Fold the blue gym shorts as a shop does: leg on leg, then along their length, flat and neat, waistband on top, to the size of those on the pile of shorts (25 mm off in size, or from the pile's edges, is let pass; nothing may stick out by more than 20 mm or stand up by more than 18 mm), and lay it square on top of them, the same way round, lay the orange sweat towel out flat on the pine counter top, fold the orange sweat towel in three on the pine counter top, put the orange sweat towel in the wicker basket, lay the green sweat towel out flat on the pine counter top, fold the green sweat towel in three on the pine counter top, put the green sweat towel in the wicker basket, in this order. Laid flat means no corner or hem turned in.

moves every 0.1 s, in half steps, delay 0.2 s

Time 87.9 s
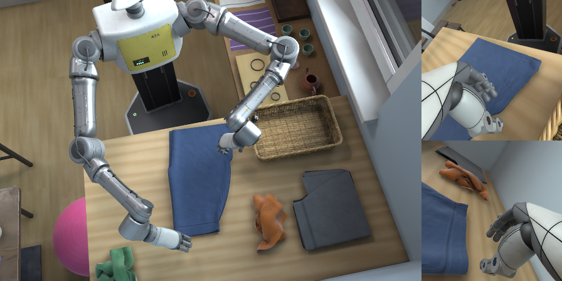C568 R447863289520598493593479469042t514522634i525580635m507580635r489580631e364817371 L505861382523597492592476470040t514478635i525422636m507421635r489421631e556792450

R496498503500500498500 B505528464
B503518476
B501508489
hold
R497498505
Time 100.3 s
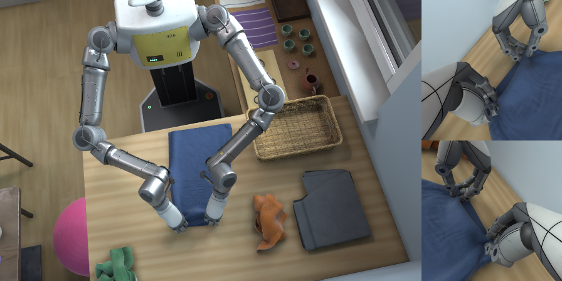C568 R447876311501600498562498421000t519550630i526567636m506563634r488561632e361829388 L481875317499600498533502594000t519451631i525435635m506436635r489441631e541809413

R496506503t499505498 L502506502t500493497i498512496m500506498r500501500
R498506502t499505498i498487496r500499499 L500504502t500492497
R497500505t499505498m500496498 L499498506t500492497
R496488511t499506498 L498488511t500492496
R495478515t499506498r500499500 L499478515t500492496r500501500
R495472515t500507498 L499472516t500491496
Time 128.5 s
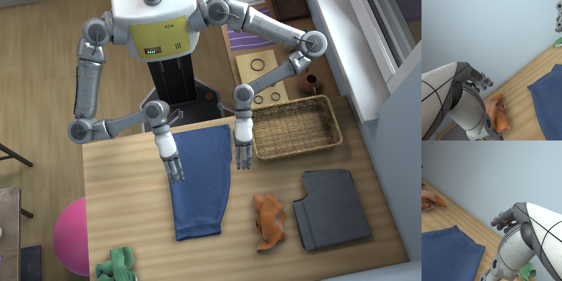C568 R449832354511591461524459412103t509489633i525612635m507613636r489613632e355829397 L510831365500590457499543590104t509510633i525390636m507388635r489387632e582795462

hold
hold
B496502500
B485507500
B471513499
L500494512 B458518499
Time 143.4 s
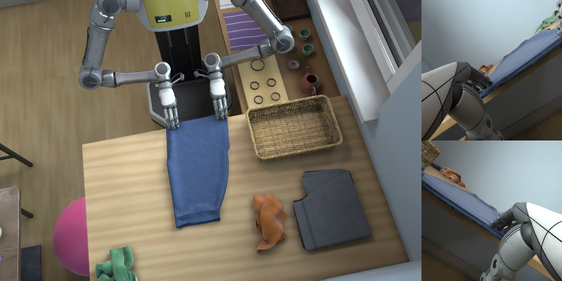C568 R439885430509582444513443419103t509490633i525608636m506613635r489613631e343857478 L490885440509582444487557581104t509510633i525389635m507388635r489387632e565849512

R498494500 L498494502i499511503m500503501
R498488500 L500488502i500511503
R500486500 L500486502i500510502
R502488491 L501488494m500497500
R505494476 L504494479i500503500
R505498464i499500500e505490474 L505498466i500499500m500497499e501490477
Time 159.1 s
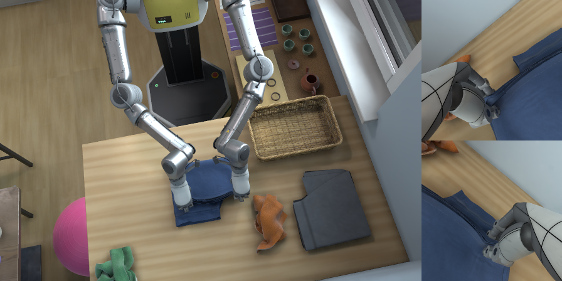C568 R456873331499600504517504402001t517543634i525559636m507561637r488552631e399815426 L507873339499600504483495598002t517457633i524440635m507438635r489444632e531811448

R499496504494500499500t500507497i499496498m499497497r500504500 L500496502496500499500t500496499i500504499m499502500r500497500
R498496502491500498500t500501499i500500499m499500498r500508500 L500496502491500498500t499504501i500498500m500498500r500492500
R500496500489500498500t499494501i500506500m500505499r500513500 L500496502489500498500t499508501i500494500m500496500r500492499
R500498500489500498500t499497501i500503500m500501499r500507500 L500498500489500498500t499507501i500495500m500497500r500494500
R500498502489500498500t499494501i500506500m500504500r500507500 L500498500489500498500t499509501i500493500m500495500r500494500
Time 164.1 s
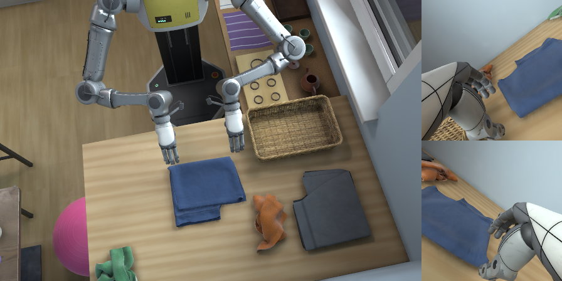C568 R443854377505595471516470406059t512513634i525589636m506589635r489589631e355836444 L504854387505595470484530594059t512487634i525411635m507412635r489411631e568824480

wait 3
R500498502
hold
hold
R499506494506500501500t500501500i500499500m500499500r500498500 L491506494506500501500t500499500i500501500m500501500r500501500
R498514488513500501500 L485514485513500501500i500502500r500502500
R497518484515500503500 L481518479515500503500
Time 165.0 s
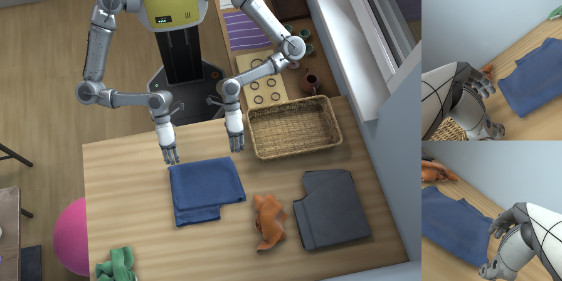C568 R443854377505596471516471406059t512513634i525589636m506589635r489589631e355836444 L504854387505596471484529594059t512487634i525411635m507412635r489411631e568823480

R497518484515500503500i500499500m500499500 L481518479517500503500i500501500r500501500
R497516486515500503500 L482516481517500503500
R497518486517500503500 L482516481515500503500
R497518486517500503500 L482516481515500503500
R499518486515500503500 L482518481515500503500
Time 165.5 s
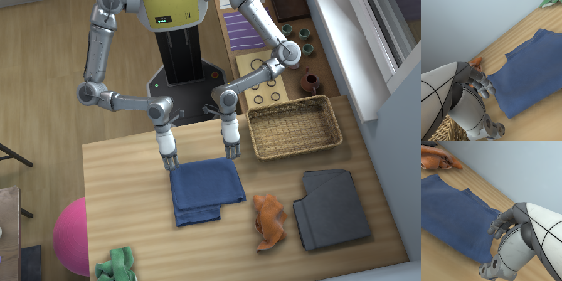C568 R442860372502599487517487402057t513514634i525587636m506587635r489588631e358833441 L499860381502599487483513598057t513486634i525413635m507412635r489412631e561822471

R497518486515500503500 L484518481515500503500
R497516486515500501500 L484518483515500501500
R498512492508500500500 L490514490e482494481
R498512498 L495512497
R498518502 L500516502
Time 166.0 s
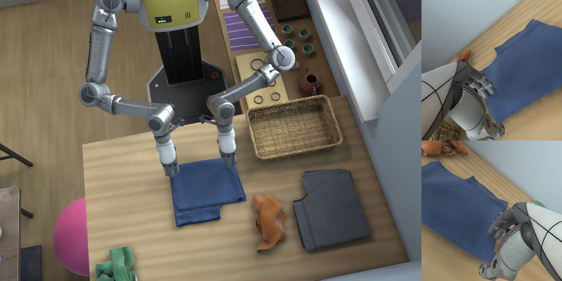C568 R442865369500600500517500401057t513514634i525587636m506587635r489588631e361831438 L495865377500600500483500599057t513486634i525413635m507412635r489412631e555821466

R501522504 L501522504
R501526504e503506504 L500528502500500502500
R500526502 L498526502
R498520500 L498520502
R500514502 L498512502
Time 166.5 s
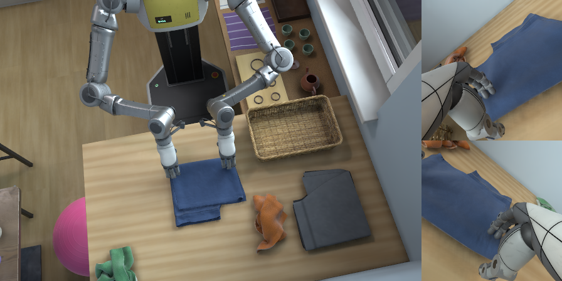C568 R442871369500600500517500401057t513514634i525587636m506587635r489588631e361833440 L495871377499600500483500599057t513486634i525413635m507412635r489412631e554824466

L500504502
L500500502
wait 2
R498500502 L500500502
R498502502
R498504502 L500502502
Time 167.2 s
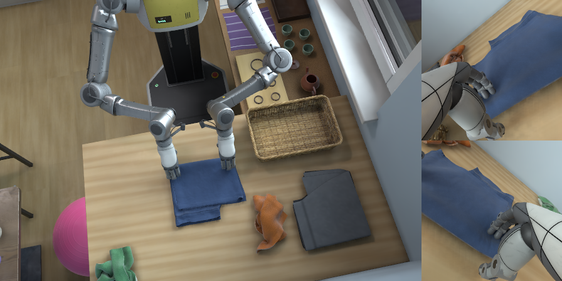C568 R442873369500600500517500401056t513514634i525587636m506587635r489588631e361834440 L495873377499600500483500599057t513486634i525413635m507412635r489412631e553825466

R500504502
R500504502
R500506502 L500500502
L500502502
hold
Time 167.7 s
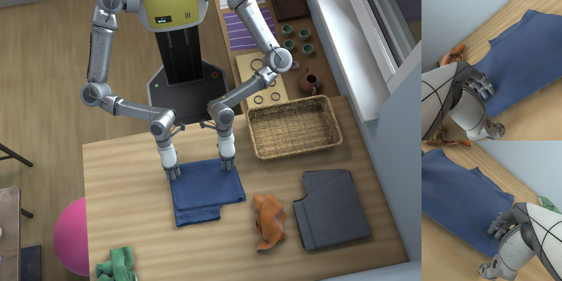C568 R442874369500600500517500401056t513514634i525587636m506587635r489588631e361835441 L495874377499600500483500599057t513486634i525413635m507413635r489412631e553825467

Rm500501500 L498502500
R500504502
L500502502
hold
R498504502
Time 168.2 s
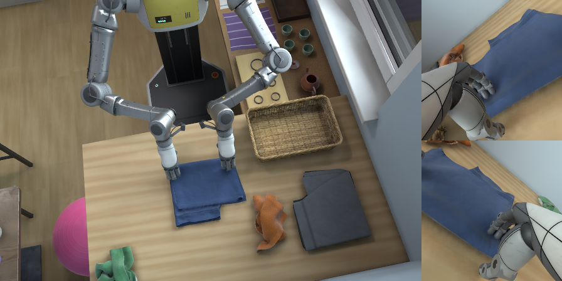C568 R442875369500600499517499401056t513514634i525587636m506587635r489588631e361835441 L495874377499600500483500599056t513486634i525413635m507413635r489412631e553825467

hold
L500502502
Rm501501501
Li500499500
hold
Ri499500500m500501501r500500501
R499504504 L499502504
R498506509 L498502509i501499501
R497506515r500499500 L499504513m500501500
R498506519 L497504517
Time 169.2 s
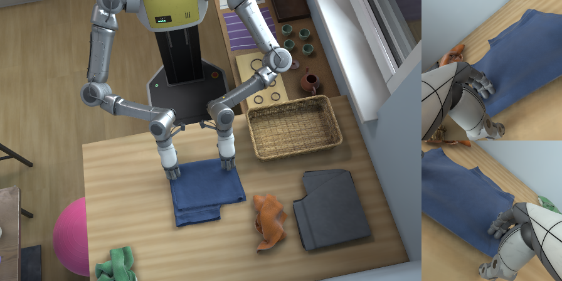C568 R442875369500600499517499401057t513514634i524587636m507587636r489589632e361835441 L495875377499600499483500599057t513486634i525413635m507412635r489412631e553826467

R496506521i500499499r500498499 L496504521i500502500
R495506524m500499500 L497504523i500503500
R495506524i501498500m500498500 L495504526502500500500i499504500
R495506526i501498500r500499500 L495506526m499502500
R496506527 L496506527i499504499m499503500
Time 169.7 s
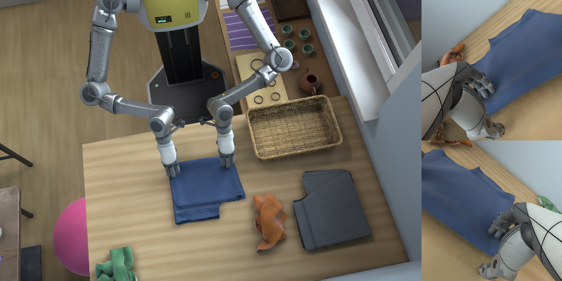C568 R441875374501600499517498401058t513514634i524588635m507589636r489588631e359837443 L494875381499600499483501599058t513486634i526410636m507412635r489412631e555827470

R494506530i500498500m500497500 L496506529i500505499
R494506530 L494506530i500505499
R494506532 L494506532
R492506532i500498500m499497500 L495506534m500501500
R493506534 L495506534
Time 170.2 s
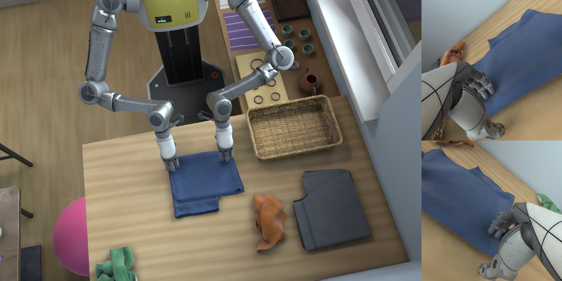C568 R440875379501600498517498401057t513514634i525587635m507589635r489588631e357838446 L493875387500600499483501599056t513486634i525412635m506414635r489412631e556829472

R493506534i500498501m499496500r499499500 L495506534m501500501
R493506534 L493506536
R494506528 L494506530m501499501
R497506517m500497500
Li500504501
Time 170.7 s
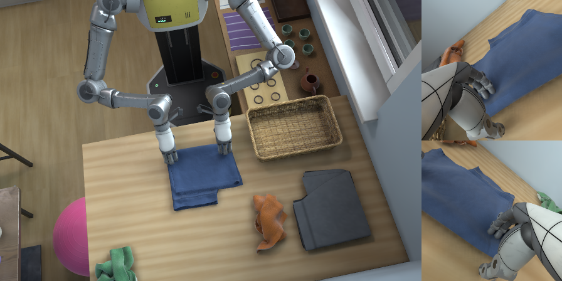C568 R439875387501600498517498401057t513514634i525587636m506588635r488587631e354841449 L492875395500600498483502599056t513486634i525413635m507414635r489412631e558831476

hold
L499506504m499499500
R497506507i501499499r501500500 L498506509i499503500
R497506513 L497506515
R496506519 L496506519
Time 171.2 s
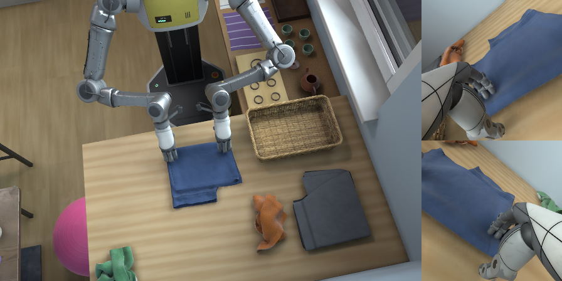C568 R438875389501600499517498401056t513514634i525587636m506587635r488587631e353842450 L491875397500600498483502599057t513486634i525413636m506413635r489412631e558832477

R495506524 L497506523
R496506527r500501500 L496506527i500505499
R494506530 L494506532
R494506532 L495506534
R493506534 L495506536
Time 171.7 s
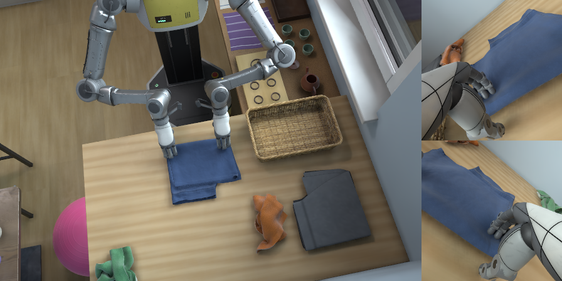C568 R438875394501600499517498401056t513514634i525587635m506587635r489587631e352843452 L490875402500600498483502599057t513486634i525412636m506412635r489412631e559833478

R493506536 L493506536m501500500
R491506537i500500501 L494506538
R492506539m500498501 L494506540
R492506540 L494506540
R492506540 L492506540
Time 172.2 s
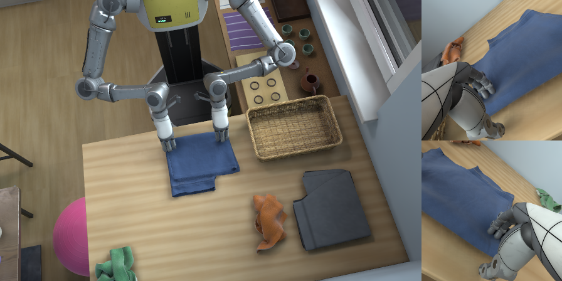C568 R436875402501600498517498401056t513514634i525587635m507587635r489588631e350845456 L489875411500600498483502599057t513486634i525413635m507413635r489412631e560836482

R492506540 L492506540
R492506540i500498500m500497500r499499500 L492506540
R494506538 L494506540i499505500m499500501
R494506538 L494506540
R493506536 L494506538
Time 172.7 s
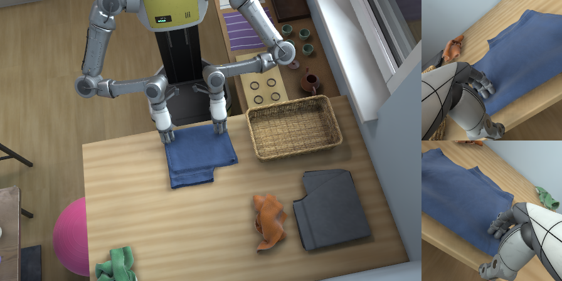C568 R434875412501600498517498401057t513514634i525588636m507588636r489588631e347848460 L487875420500600498483502599057t513486634i525413635m507413635r489412631e561839487

R493506534m500497499 L493506536
R495506534i499498499 L495506534i500505500
R494506532 L494506532
R494506528 L494506530
R495504526i500499500r501500500 L496506527
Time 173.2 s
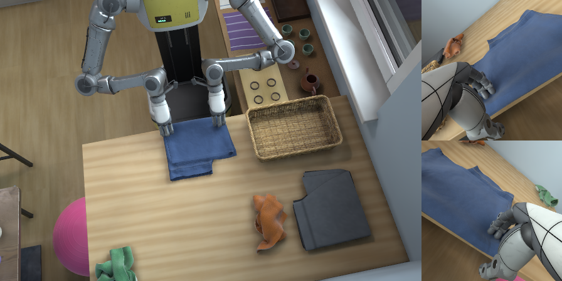C568 R433875421501600498517498401056t513514634i525587635m507586635r488588631e346851465 L486875429500600498483502599057t513486634i525413635m506413635r489412631e561842491

R496506521m499499500 L497506523m501499500
R497506515 L497506517
hold
Rm500499501
Lm500499501
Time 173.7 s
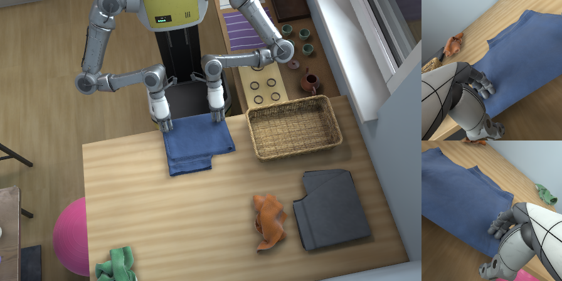C568 R432875424501600499517499401056t513514634i525587635m506587635r489588631e345852467 L485875434500600499483501599056t513486634i525413635m507413635r489412631e561843493

Ri500499501
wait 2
R497508507494500499500 L497508505493500497500
R498510511484502499500 L497510507485500495500
R496512511477502499500i501499500 L498512509478500494500
R498512509477500497500 L498512509476500495500m500498500
R498512509476500495500m500499500 L498512509474502495500
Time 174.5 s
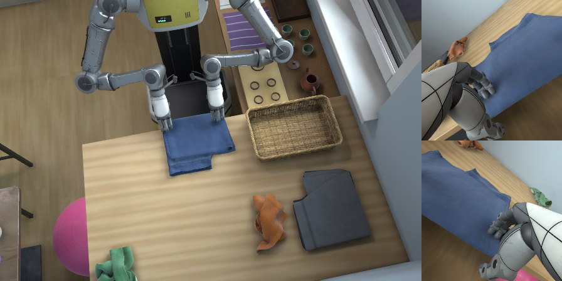C568 R432876425501599490516490402057t513514634i525587636m506587636r489588631e344853470 L485876434502600490483510598056t513486634i525414635m507413636r489412631e561845495

R498510509474500495500i500499499e481506528 L500512508474502495500m499498500e505508523
R498510509474500495500e483504526 L500510508474500495500i500503500e504508522
R497510507474500495500e485504526 L497510507475500497500e501510522
R497510507473500496500 L497510507475500497500e501510522
R499510506473500496500 L499510506473500496500i500502500
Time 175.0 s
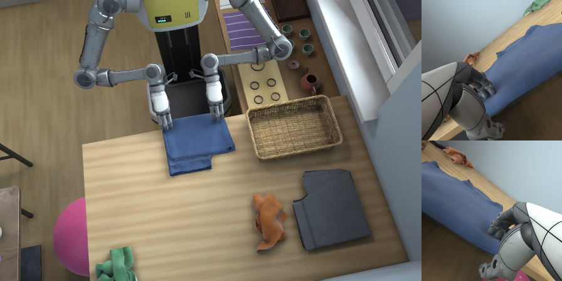C568 R432878426506593465515464408056t513514634i525587635m507588636r489588631e339855479 L485878434506593465485536592056t513486634i525414636m506412635r489412631e561849503

R499512504474500495500 L499512504473500496500
R499512504474500495500 L499512504474502495500m501500500
R499512504473500496500 L499510504474502495500i500501499
R499512504473500496500m500498500 L499512504473500496500m501501500e496506509
R498510502473500496500i499500501 L498512502473500496500m500501500
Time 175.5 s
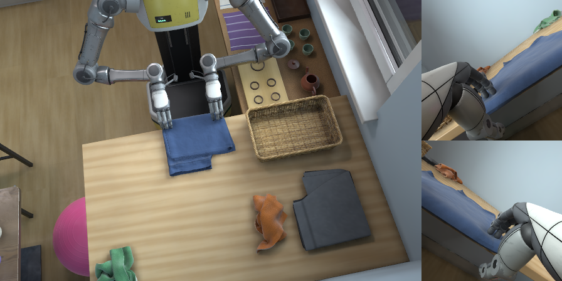C568 R432880426509583445513444418056t513514634i525587635m507588636r489588631e337857484 L485880434510583445487556582056t513486634i525415636m506411635r489412631e561851507

R498510502474500495500t500502500i499498501m500497500r500498500e496500503 L498510500475500497500t500498500i500502500m500502500r500502500
R500504500485498497500t500503500i500498500m500499499r500495500e499498496 L500504500485500499500i500501501m500501500r500504500
Rt500508499i500495499m500497499r500494500 L500498498t500493499i500503500m500502499r500506500
R500496498500500500500t500502500i500498500m500496500r500498500 L500496498t500498500m500503500r500502500
R500496498t500501500m500499500r500497500 L500496498t501496500i500505500m500505500r500503500
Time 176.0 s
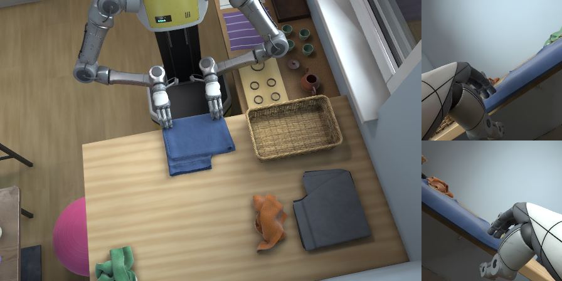C568 R432881425511571430512429430053t513516634i525586636m507586635r489585631e337857487 L485881434512571430488571570055t513484634i525414635m507413635r489415631e560853509

R500496498t500506500i500495500m500497500r500496500 L502496498t500497500r500502500
R499496496t500502500i500497500r500497500 L502494498t501496500i500504500m500505500r500504500
R501494496t501504500i500495500m500495500r499497500 L500494498t501496500i500505500m500505500r500504500
Rt500503500i500495500m500495500r499496500 L499496496i500505500m500505500r500505500
R500496498i500495500m500495500 L501496496t501497500i500505500m500505500
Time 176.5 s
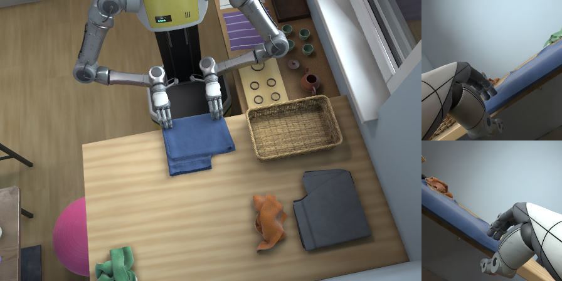C568 R432880424511571430512429430044t514522634i525582636m507583635r489580631e337857487 L485880433512571431488570570043t514479634i525419635m507418635r489420631e560852509

R500494498t501503500i500494500m500495500r500495500 L502496498t501497500i500505500m500505500r500504500
R500494498t501503500i500495500m500495500 L500496498t501497500i500505500m500505500r500503500
R500496498t501503500i500494500m500495500r500496500 L500496498t501497500i500505500m500505500r500504500
R501496496t501503500m500495500r500496500 L502494498t501497500i500505500m500505500r500504500
R501494496t501503501i500494500m500495500r500495500 L502494498t501497501i500505500m500506500r500504500
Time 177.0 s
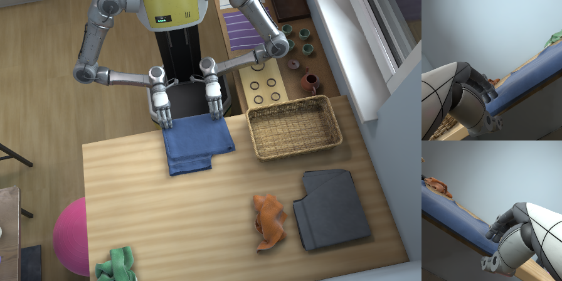C568 R432879423511571430512429430033t515526634i525575636m507576635r488574631e337857486 L485879432512571430488571570032t515474634i525426636m507425636r489426631e560852508

Rt501503501m500495500 L500496498t501496501i500505500r500504500
R500496498t501504500i500495500m500495500r500496500 L500496498t501496500i500505500m500505499r500504500
R500494498t501506500i500495500m500494500r500497500 L500496498t501494499m500505499r500504500
R500494498t501506499i500495499m500498499r500495500 L502496498i499503499m500502499r500504500
R502496498t501512497i499492497m500497498r500494500 L501496496t501489497i499506498m500503499r500505500
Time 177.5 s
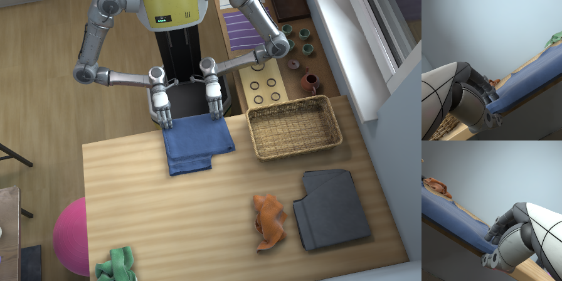C568 R433878422511571430512429430021t515531635i525568636m507569636r488568631e337857485 L486878431512571431488570570022t515470635i525432636m507432636r489433631e560851507

R502496498t502518494i498488496m499494497r500494500 L499496496t502483495i499509497m500505498
R500496498t501517495 L500496498t502483495i499510497
Rt501512496 Lt501486496
Rt500510497m500496499 Lt501488497m500504499r500501500
R500500500t500510497 Lt501488496r500502500
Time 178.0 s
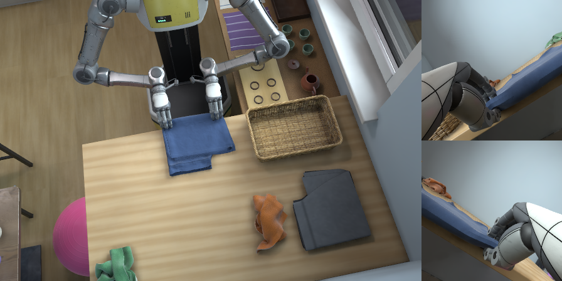C568 R433877421511571430512429430007t517541632i524564635m506566635r488562632e337857485 L486877430512571431488570570011t517461633i525435635m507434635r489437632e560851507

Rt500510497i499490497r500498500 Lt501488496i499509497m499505498
Rt500511496m500495499 Lt501488496r500502500
Rt500511496 Lt501488496
Rt501511496 Lt501488496
Rt501512496i498489496m500495498r500498499 Lt501488496
Rt501512496 Lt501488496
Rt501512496 Lt501488496
Rt501512496 Lt501488496
Rt501512496 Lt501488496
Rt501512496 Lt501488496
Rt501512496 Lt501488496
Rt501512496 Lt501488496
Rt501512496 Lt501488496
Rt501512496 Lt501488496
Rt501512496 Lt501488496
Rt501512496 Lt501488496
Rt501512496 Lt501488496
Rt501512496 Lt501488496
Rt501512496 Lt501488496
Rt501512496 Lt501488496
Rt501512496 Lt501488496
Rt501512496 Lt501488496
Rt501512496 Lt501488496
Rt501512496 Lt501488496
Rt501512496 Lt501488496
Rt501512496 Lt501488496
Rt501512496 Lt501488496
Rt501512496 Lt501488496
Rt501512496 Lt501488496
Rt501512495 Lt501488496
Rt501512495 Lt501488496
Rt501512496 Lt501488496
Rt501512496 Lt501488496
Rt501512496 Lt501488496
Rt501512496 Lt501488496
Rt501512496 Lt501488496
Rt501512496 Lt501488496
Rt501512496 Lt501488496
Rt501512496 Lt501488496
Rt501512496 Lt501488496
Rt501512496 Lt501488496
Rt501512496 Lt501488496
Rt501512496 Lt501488496
Rt501512496 Lt501488496
Rt501512496 Lt501488496
Rt501512496 L500498500t501488496
R500494498t501512495 L502490498t501488496
R501484494502500502500t501512495 L501484494502500500500t501488496
R502478491504500501500t501512496e501494484 L502480491504500499500t501488496
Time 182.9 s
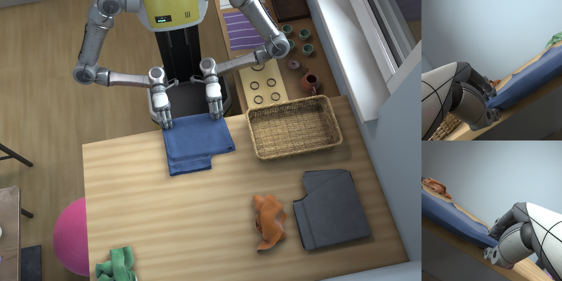C568 R433877421511571430512429430007t517542633i524564635m507566635r488560632e337857485 L486877430512571431488570570010t517461633i525435635m506435635r489439632e560851507

R502476491504500501500t500511496e502494481 L502476491504500501500t501488496
R500476492504500501500t500511496e503494485 L502474489504500501500t501488496e507486482
R502474489504500501500t501511496e503494485 L500474490504500501500t501488496
R501472487504500499500t501511496e505494483 L502472489504500501500t501489496m500504499
R501472487504500499500t501511496 L501472487504500501500t501489496r500501499
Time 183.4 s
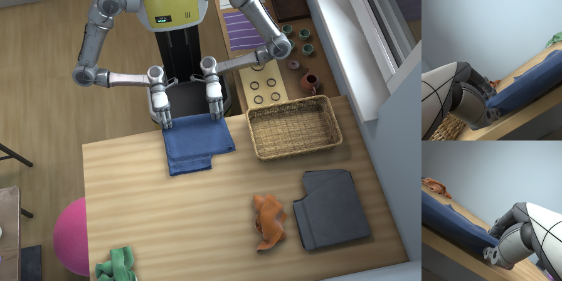C568 R433872418511574433513432428006t517542632i524563635m507565635r488560632e338855481 L486871427512574433488568573008t517460633i525437634m506435634r489439632e561849504

R501470487504500501500t501511496 L501470487504500501500t501489496
R503470487504502501500t501511496 L501470487504500499500t501489496
R503468485506502501500t501511496 L503468485504500501500t501488496i498508498
R503468485506500501500t501511496 L503468483506500501500t501488496
R503468483504500501500t501511496e506486470 L503468485506500501500t501488496m500504499r500501500e505480474
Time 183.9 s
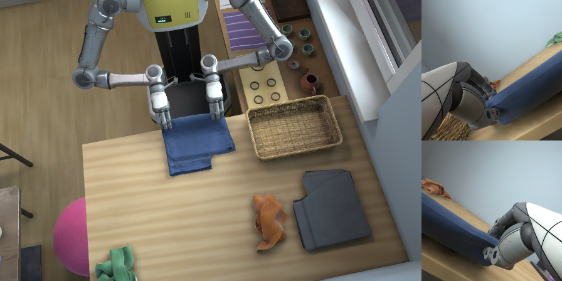C568 R434864414510577437512436424006t517542632i524563635m507565635r488560632e340854476 L487864423511577437487564576007t517460633i525437635m506436635r489439631e562846499

R503468483504500501500t501511496 L503468483506500501500t501488496i499508497m500505498r500502500
R503466483506500501500t501511496 L504466481506500501500t501488496
R502466481506500501500t501511496 L504466481506500501500t501488496i499509497
R504464479506500501500t501511496 L504464479504500501500t501487496m500504499
R505466476507500503500t501511496 L503466477506500501500t501487496
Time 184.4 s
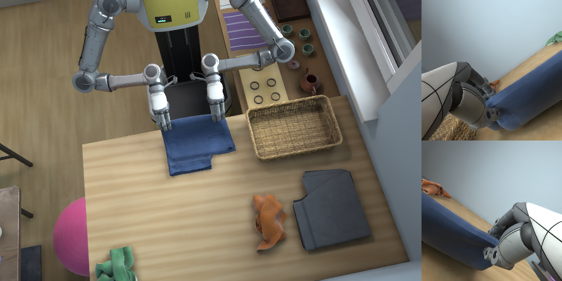C568 R435855409510581442513441420006t517542632i524563635m507565635r488560632e342851469 L488855418510581442487559580007t517460633i524437635m506436635r489440631e563842493

R504464473507500503500t501511496 L504464473506500501500t501487496e501474467
R504462471506500501500t501511496 L506462470506500501500t501487495m500505498r500502500e503472467
R506462468506500501500t501511496e514474458 L506462468506500501500t501487495e501472467
R505462466506500501500t501511496e514472458 L505462466506500501500t501487495i499509497e500472469
R505462464506500501500t501511496e516472460 L507462464506500501500t501487495e500470469
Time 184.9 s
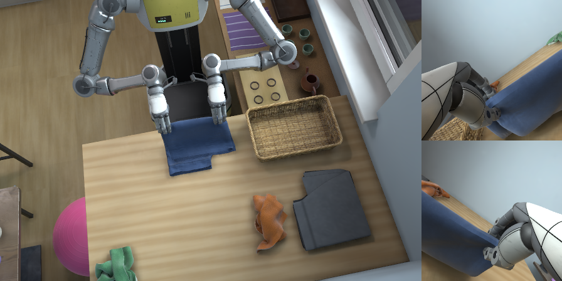C568 R436847402509584447514446417006t517542632i524563635m507565635r488560632e345848462 L489847411509584447487554583007t517460633i524437635m506437635r489441632e563837487

R506462462506500501500t501512496e516472460 L507462464506500501500t501487496e499470467
R506462462507502503500t501512496 L506462462507500503500t501487496e500468469
R506460462507502503500t501512496 L506462462507500503500t501486495
R506460462506500501500t501512496i499490497 L507460464506500501500t501486495i499509497
R505462464506500501500t501512496 L505460464506500501500t501486495m500505498
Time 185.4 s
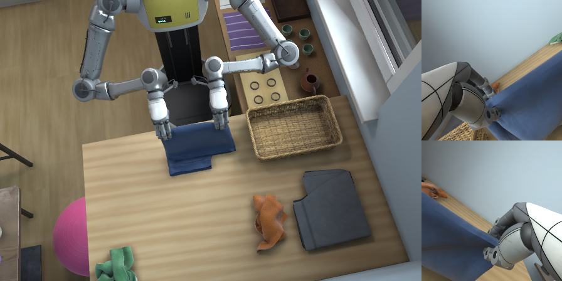C568 R438838392507588453514452413006t517542633i524563635m507565635r488560632e349840451 L491838400508588453486548587007t517460633i524438635m506437635r489441632e563829478

R505462464506500501500t501512496 L505460464506500501500t501486495
R505462466508500500500t501512496m500495499r500498500 L505462466508500500500t501486495
R504462471508500500500t501513496 L506464470509500502500t501486495
R504462473506500501500t501513495e512464469 L504462473507500503500t501486495e497464476
R503462477506500501500t501514495i499490496r501498499 L505462476506500501500t501486495
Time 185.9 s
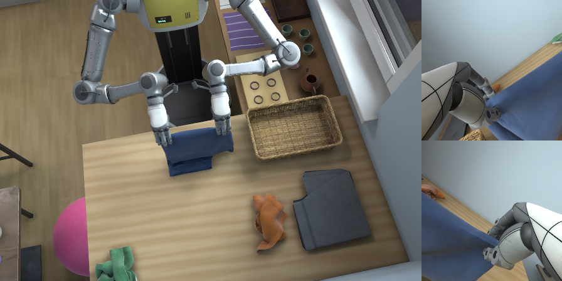C568 R439829382506591460515459410006t517541633i525562635m507564635r488560632e354833442 L492829390507591460485541590006t517460633i524438635m506437635r489441632e561821471

R502462481507500503500t501514495m499495498 L504462481506500501500t501486495
R501466487507500503500t501514496 L501466487506500501500t501486495
R502466491506500501500t501514496 L500466492506500501500t501486495
R497466495508498500500t501514495m500495498 L497464496509498502500t501486495
R493464497508498500500t501515495i498489497r500498500 L492466502509498502500t501486495
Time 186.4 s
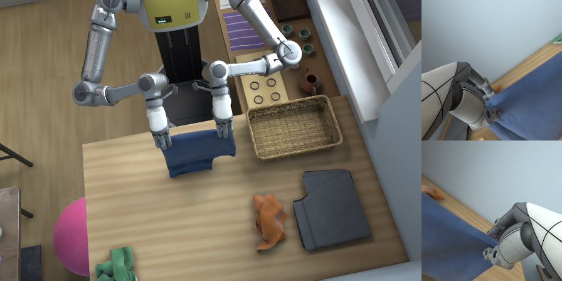C568 R440820376505594466515466407006t517541633i525562635m506564635r489559632e357824435 L493820385506594466485535593006t517460633i524438635m506437635r489441632e560813465

R494476499t501515495 L493476504t501486495
Rt501515495 Lt501486495
Rt501516495i498489496m500494498r500497499 Lt501486495
Rt501516494 Lt501486495
Rt501516494i498489496 Lt501486495
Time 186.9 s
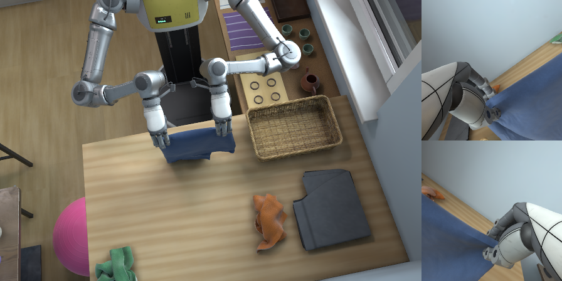C568 R439815375505595470516470406006t517540634i525561636m506564635r489558632e359820432 L492815385505595470484530594006t517460633i524438635m506437635r489441632e558809461

Rt502517494m500494498 Lt501486495
R492488500502498502500t502517494 L492488502502498500500t501486495
R482474493507494503500t502517494 L482474502506494501500t501486495
R473464489509492502500t502517494i498488496 L470466504509490502500t501486495
R469464486509490502500t502517494 L464464505511490502500t501486495
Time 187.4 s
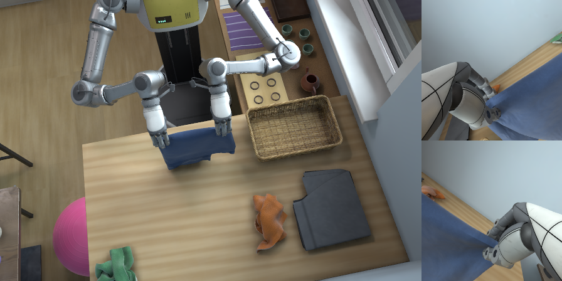C568 R438813374505596472518472406005t517540634i525561636m507563636r489558632e357818432 L491813384506596472482528594006t517460633i524438635m506437635r489441632e556807459

R466466485508488500500t502517494 L460466506509488502500t501486495e453470461
R464468483508488500500t502517494r500497499 L458468505508488500500t501486495e457458462
R464472483506488501500t502517494 L458472507506488501500t501486495e460454465
R466476485504486501500t502518494 L458476507504488501500t501486495e465452470
R469484486502486502500t502518494m499494498 L463484508502486502500t501486495e470452476
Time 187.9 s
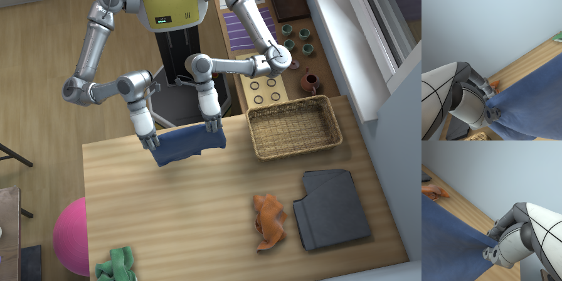C568 R429805370506598481528480406005t517540634i525560636m507562636r489557632e351811431 L480805386507598481471520594006t517460633i524438635m506437635r489441632e545798449

R473490487500488502500t502518494 L463490510502488502500t501486495e473454479
R475494487500488500500t502518494 L467494509502488500500t501486495e476458483
R477496488500488500500t502518493m500494497 L467494509500488500500t501486495e472462483
R475494489500488500500t502518493i498488495 L468494511500488500500t501486495e474454485
R476494491500486500500t502518493 L466496513500488500500t501486495e472444485
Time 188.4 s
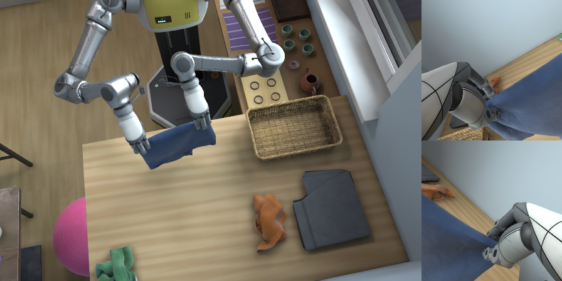C568 R422803366507598483539481410005t517540634i525560636m506562636r489557632e344808433 L470803387509598483460519590006t517460633i524438635m506437635r489441632e537786443

R478494492500486500500t502518494 L466494515500486500500t501486495e470436486
R478494494500486500500t502519494 L466494515500486500500t501486495e469436488
R480498494500486500500t502518494 L469496517500486500500t501486495e465440491
R480494494498488500500t502519494 L469494517500486502500t501486495e464440493
R481496496500486500500t502518494 L467496517500486502500t501486495e458444494
